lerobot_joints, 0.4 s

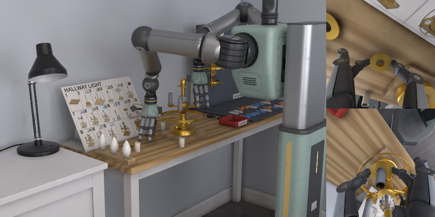R joints 115 22 -116 114 -67 13 37, 465 -91 163, 1 -1 -100, -80 60 -2, 46, tips 0 -32 145, 23 82 144, 0 32 146, -23 78 145. L joints 100 21 -126 89 -57 9 -88, 562 139 33, 1 0 -100, 40 -91 1, 45, tips 0 32 145, 23 -83 144, 0 -31 146, -23 -78 145. Torso joints 696. Base. Camera -858 1639 630, 65 -73 -23, -75 -67 0
{"right_j1.pos": 114.8, "right_j2.pos": 22.3, "right_j3.pos": -116.4, "right_j4.pos": 114.2, "right_j5.pos": -66.6, "right_j6.pos": 13.2, "right_j7.pos": 36.6, "right_grip.pos": 37, "right_thumb_x.pos": 0.0, "right_thumb_y.pos": -32.1, "right_thumb_z.pos": 145.0, "right_index_x.pos": 23.0, "right_index_y.pos": 82.1, "right_index_z.pos": 143.6, "right_middle_x.pos": 0.0, "right_middle_y.pos": 31.8, "right_middle_z.pos": 146.4, "right_ring_x.pos": -23.0, "right_ring_y.pos": 78.1, "right_ring_z.pos": 145.1, "left_j1.pos": 99.8, "left_j2.pos": 20.6, "left_j3.pos": -126.3, "left_j4.pos": 89.1, "left_j5.pos": -56.7, "left_j6.pos": 8.7, "left_j7.pos": -87.7, "left_grip.pos": 35, "left_thumb_x.pos": 0.0, "left_thumb_y.pos": 31.7, "left_thumb_z.pos": 144.8, "left_index_x.pos": 23.0, "left_index_y.pos": -83.1, "left_index_z.pos": 143.6, "left_middle_x.pos": 0.0, "left_middle_y.pos": -30.7, "left_middle_z.pos": 146.1, "left_ring_x.pos": -23.0, "left_ring_y.pos": -78.4, "left_ring_z.pos": 145.1, "t1.pos": 696.3, "forward.pos": 0.0, "left.pos": 0.0, "turn_left.pos": 0.0}

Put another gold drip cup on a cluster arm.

{"right_j1.pos": 117.0, "right_j2.pos": 23.1, "right_j3.pos": -115.0, "right_j4.pos": 114.8, "right_j5.pos": -68.1, "right_j6.pos": 15.7, "right_j7.pos": 36.5, "right_grip.pos": 39, "right_thumb_x.pos": 0.0, "right_thumb_y.pos": -33.6, "right_thumb_z.pos": 145.1, "right_index_x.pos": 23.0, "right_index_y.pos": 81.7, "right_index_z.pos": 143.8, "right_middle_x.pos": 0.0, "right_middle_y.pos": 33.6, "right_middle_z.pos": 146.4, "right_ring_x.pos": -23.0, "right_ring_y.pos": 77.7, "right_ring_z.pos": 145.2, "left_j1.pos": 107.1, "left_j2.pos": 17.5, "left_j3.pos": -122.6, "left_j4.pos": 87.0, "left_j5.pos": -62.9, "left_j6.pos": 16.9, "left_j7.pos": -89.8, "left_grip.pos": 24, "left_thumb_x.pos": 0.0, "left_thumb_y.pos": 22.0, "left_thumb_z.pos": 142.7, "left_index_x.pos": 23.0, "left_index_y.pos": -87.8, "left_index_z.pos": 139.8, "left_middle_x.pos": 0.0, "left_middle_y.pos": -16.0, "left_middle_z.pos": 143.0, "left_ring_x.pos": -23.0, "left_ring_y.pos": -78.2, "left_ring_z.pos": 145.2, "t1.pos": 696.3, "forward.pos": 0.0, "left.pos": 0.1, "turn_left.pos": 0.0}
